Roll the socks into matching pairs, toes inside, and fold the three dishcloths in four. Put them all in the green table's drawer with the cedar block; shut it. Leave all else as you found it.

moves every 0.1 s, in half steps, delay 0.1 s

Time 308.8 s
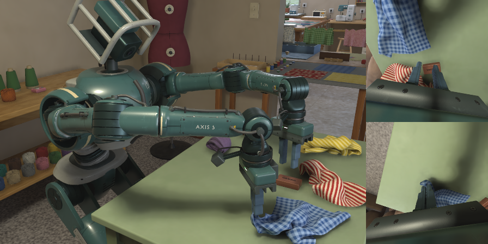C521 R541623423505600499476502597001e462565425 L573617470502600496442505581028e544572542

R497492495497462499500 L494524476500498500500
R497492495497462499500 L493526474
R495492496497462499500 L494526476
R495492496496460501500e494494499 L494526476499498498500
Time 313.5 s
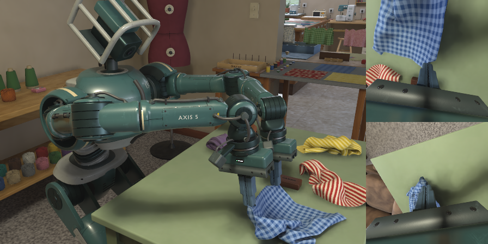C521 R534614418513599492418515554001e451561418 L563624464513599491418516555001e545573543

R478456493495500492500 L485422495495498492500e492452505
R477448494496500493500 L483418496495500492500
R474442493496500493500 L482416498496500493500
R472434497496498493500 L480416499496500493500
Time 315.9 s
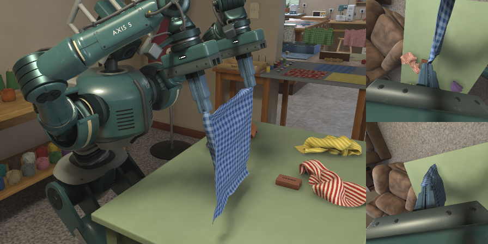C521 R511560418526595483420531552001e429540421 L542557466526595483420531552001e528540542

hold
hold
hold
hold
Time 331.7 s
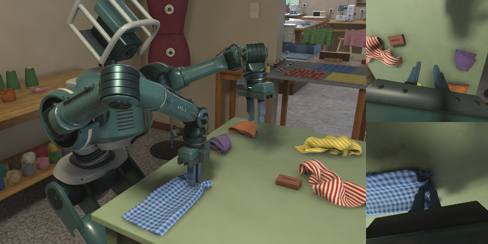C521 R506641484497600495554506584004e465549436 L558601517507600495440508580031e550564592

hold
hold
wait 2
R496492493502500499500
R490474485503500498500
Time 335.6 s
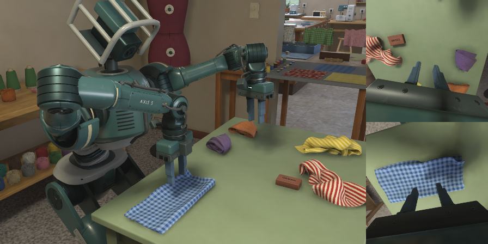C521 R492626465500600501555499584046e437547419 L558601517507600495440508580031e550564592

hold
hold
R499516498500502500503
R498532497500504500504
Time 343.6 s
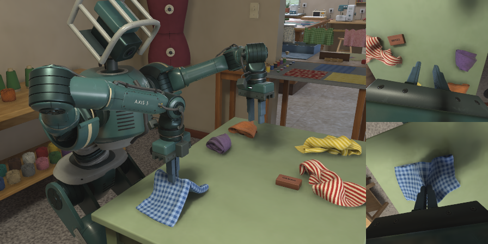C521 R491623463500600500559500581004e434545419 L558601517507600495440508580031e550564592

R500456500
R500454500
R500456500e487482509
R500458500
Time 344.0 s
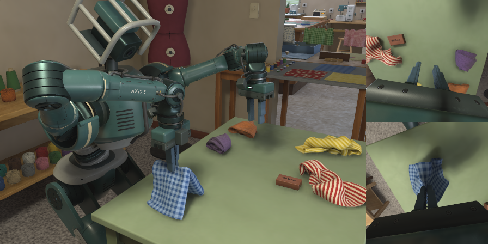C521 R491614463500600500559500581004e431542420 L558601517507600495440508580031e550564592

R498464501
R500470500
R500482500
hold
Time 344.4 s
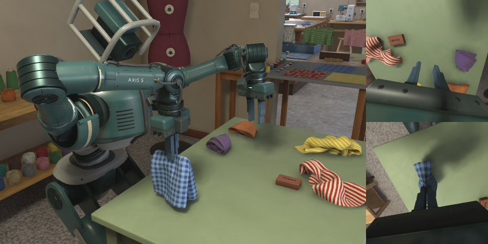C521 R491607463500600500559500581004e429541421 L558601517507600495440508580031e550564592

hold
hold
hold
hold
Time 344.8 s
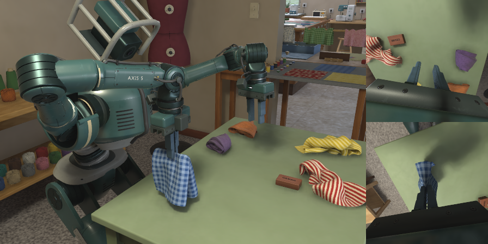C521 R491606463500600500559500581004e429541421 L558601517507600495440508580031e550564592

hold
hold
hold
hold
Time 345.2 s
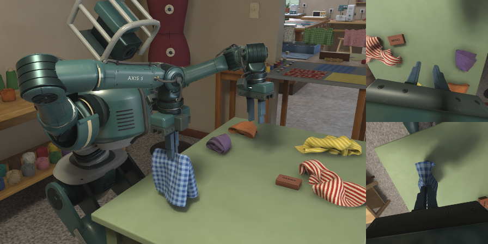C521 R491607463500600500559500581004e429541421 L558601517507600495440508580031e550564592

hold
hold
hold
hold
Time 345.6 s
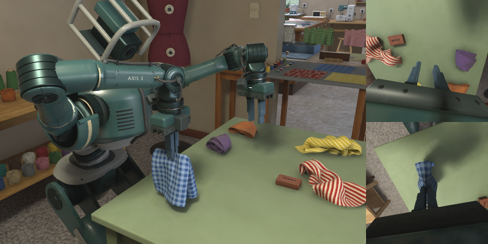C521 R491607463500600500559500581004e429541421 L558601517507600495440508580031e550564592

hold
hold
hold
hold
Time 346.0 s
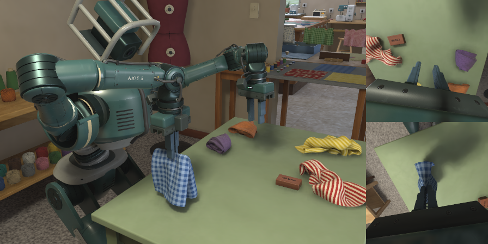C521 R491607463500600500559500581004e429541421 L558601517507600495440508580031e550564592

hold
hold
hold
hold
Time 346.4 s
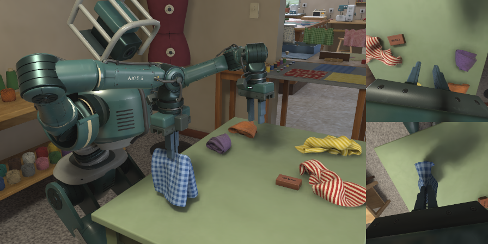C521 R491607463500600500559500581004e429541421 L558601517507600495440508580031e550564592

hold
hold
hold
R498504497507500496500
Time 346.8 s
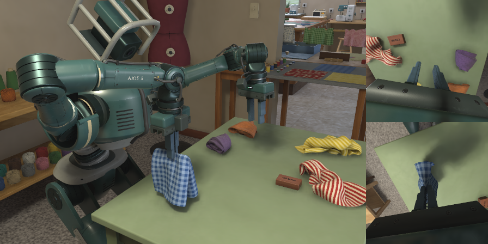C521 R491607463500600500559500581004e429541421 L558601517507600495440508580031e550564592

R495508492513500491500
R490510485516500487500
R488512482516500487500
R487514480514500489500
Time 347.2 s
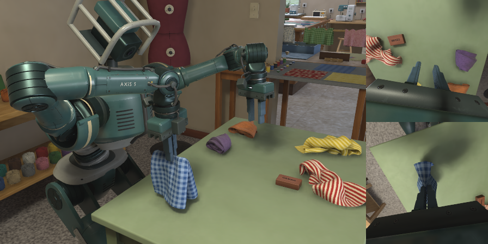C521 R490608461507599509559489580004e421547415 L558601517507600495440508580031e550564592

R487516480515500490500
R487518480518500488500
R487520480519500485500
R486526478519500485500
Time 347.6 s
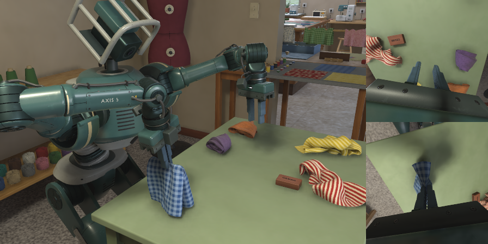C521 R487612457515597521557474578004e410557410 L558601517507600495440508580031e550564592

R485528477517500486500e440550489
R483532478517500486500e439550494
R484532475519502485500
R484532475519502485500
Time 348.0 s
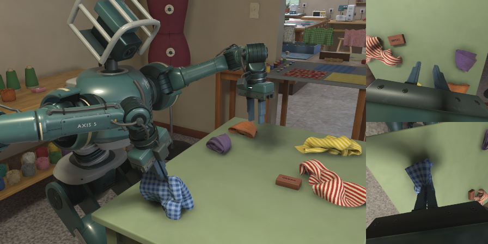C521 R483618452525591534553458574004e397569409 L558601517507600495440508580031e550564592

R484532475517500486500
R485530477516500487500
R484532475516500487500
R483532473516500487500
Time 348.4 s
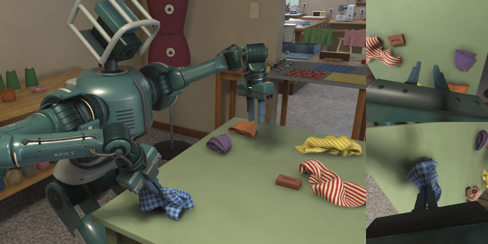C521 R480625447533583545549444567004e386579410 L558601517507600495440508580031e550564592

R481534471515500490500
R483532473515500490500
R485530477514500489500
R487526480514500489500
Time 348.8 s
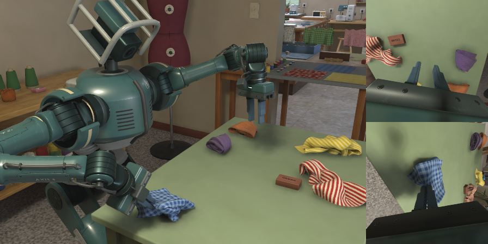C521 R476632442539574555544433560004e378585414 L558601517507600495440508580031e550564592

R489520483512502490500
R493512490508502495500
R498504497503500498500
hold
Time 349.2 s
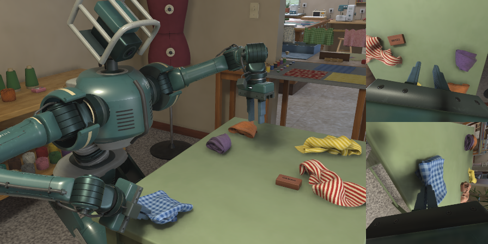C521 R474636439544567560540426554004e376587415 L558601517507600495440508580031e550564592

hold
hold
R504490507493500504500 L498498497495498503500
R509482513486500511500 L493496493490496507503
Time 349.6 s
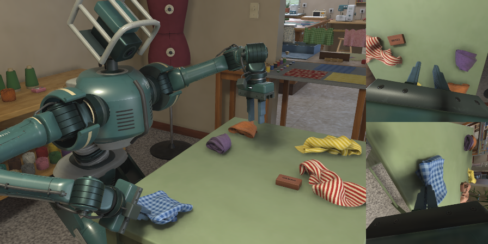C521 R474635439543568559540427555004e376587415 L558600516506600494440509579031e550564593

R512474518483500514500 L491496494488494508500
R514470522483500514500 L488496493488494508500
R514466525484498513500 L487496492488494508500
R516464525484498513500 L487494492488494508500
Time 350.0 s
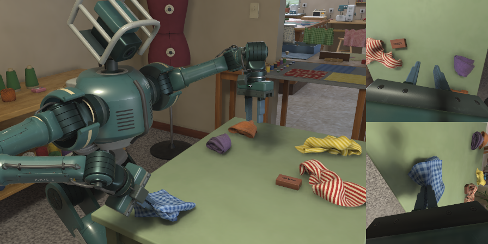C521 R477629444536579549547439564004e382583412 L556600515501599486436512576034e550565595

R516462525484500513500 L486494490488494508500
R516462525484502513500 L486494490488494508504
R515460523485508514500 L485494488488494508500
R516460521489514517500 L485496488489494509504
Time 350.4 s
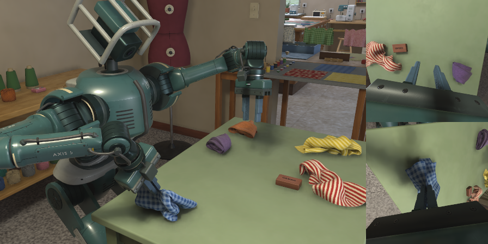C521 R481621448529588539554452569004e392575409 L553598513497597477432515572038e550567597

R516456521490516518500 L483496489489494509500
R518454520491518520500 L483498489488494508500
R518456520490518518500 L482498488488494508500
R516460518490518518500 L480500484490494511504
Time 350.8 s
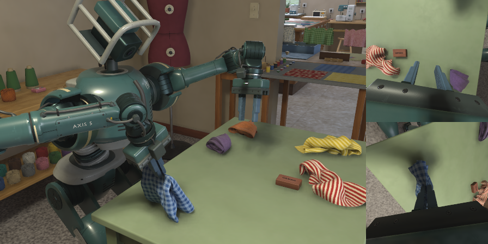C521 R485611452521594528568465564004e403564409 L549598510492595469428516568039e550568599

R513468513490518518500 L476500482490494514500
R511474510492520517500 L473500480489496512500e499500503
R512482507500524514500 L470500479490494511500
R512488504505528511500 L469500477490494511504
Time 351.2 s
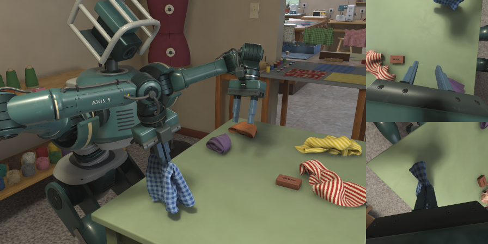C521 R487605455513597521581477555004e412555411 L544598506486591462424515564043e550569599

R514492503508532509500 L465502475490494514500
R516492502509532506500 L464502473489494512500
R517492501509532506500e509486506 L464502473490494511500
R517492501508532509500 L463502472490494511503
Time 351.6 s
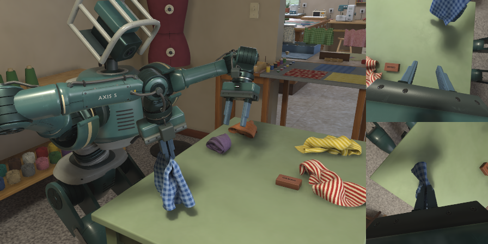C521 R490604455513596523592480533004e414553412 L536598501480587454420512559047e551570598

R518492498508532509500 L463502472490494514500
R518494498510532508500 L465502472490494514500
R517494496509532506500 L465502472490496511500
R518494498507532507500 L466502474490496511504
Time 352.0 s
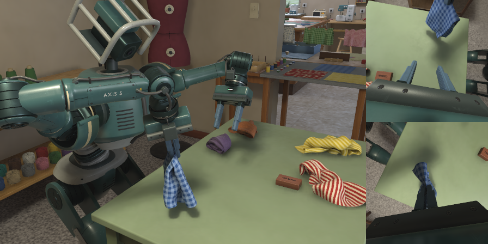C521 R494602455513596526598484509004e416551413 L529599495474581448417509555050e551572596

R517494496508532509500 L468502476489494512500
R517496496508532509500 L470502476489494512500
R514496496507532507500e507488507 L473500480490494511500
R512496497507530507500e504488507 L475498480492494513504
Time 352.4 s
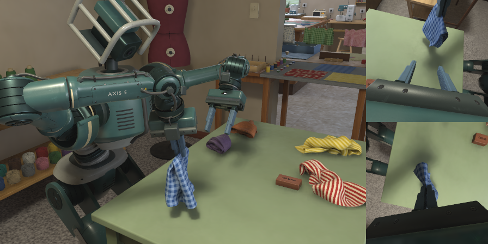C521 R497601454514595528598490485004e418549414 L522599490470575441414506551054e552574595

R511496498510532508500e503492505 L480500484490494514500
R511498498510532508500 L484500486489494512500
R506498498508532509500 L489498490489494512500
R504498499507530507500 L491498494490494511500
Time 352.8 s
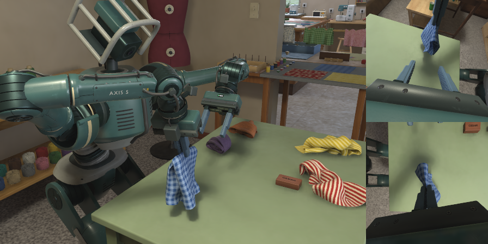C521 R499601454515594530592498462004e419548415 L519599487466567434412501547058e552577595

R503500501505518504500
L499498498
hold
hold
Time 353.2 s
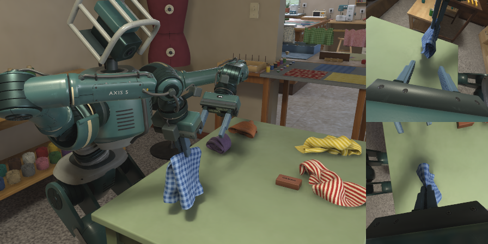C521 R500601454516594531589500454004e419548415 L518599486465564432411500546058e552577596

hold
hold
hold
hold
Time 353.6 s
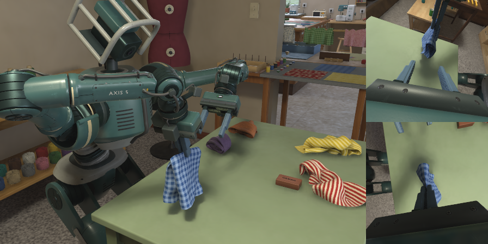C521 R500601454516594531589500455004e419548415 L518598486465564432411500546058e552577596

hold
hold
hold
hold
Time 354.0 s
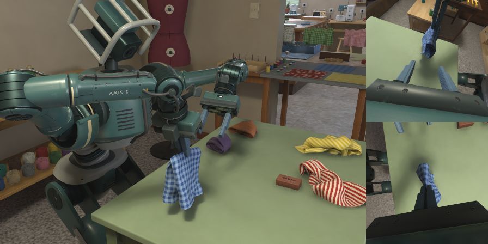C521 R500601454516594531589500455004e419548415 L518598486465564432411500546058e552577596

hold
hold
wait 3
L492500484
L483498466e505486461
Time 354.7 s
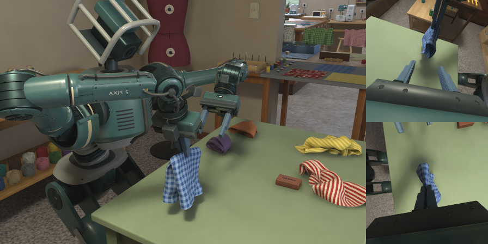C521 R500601454516594531589500455004e419548415 L518598486465564432411500546058e552577595

L473496451e507478448
L471496447
L472496449
L474498453
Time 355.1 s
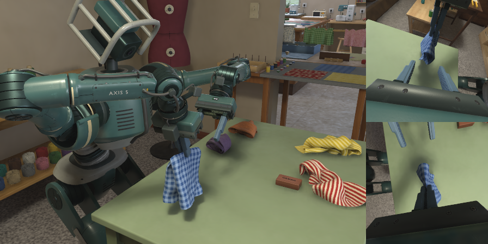C521 R500601454516594531589500455004e419548415 L513598476465565432411500546058e554573583

L478506459
L482514464498500501497
L483522470
L485528474500500500495
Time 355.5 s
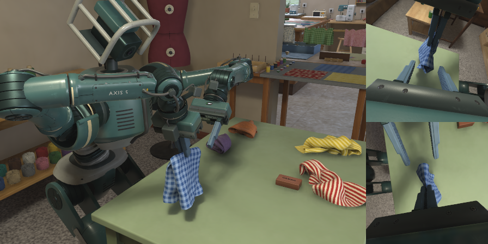C521 R500601454516594531589500455004e419548415 L508599468465564432411500546055e554573574

L489528479
L493520485
hold
L499504498
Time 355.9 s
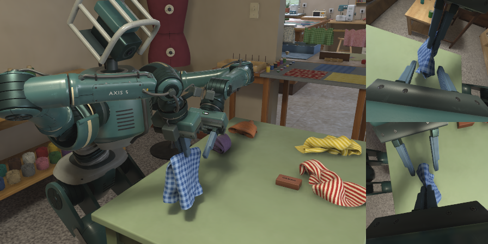C521 R500601454516594531589500455004e419548415 L506605464465564432411500546053e553574570

hold
L500500500500500500460
L500500500500500500460
L500500500500500500460
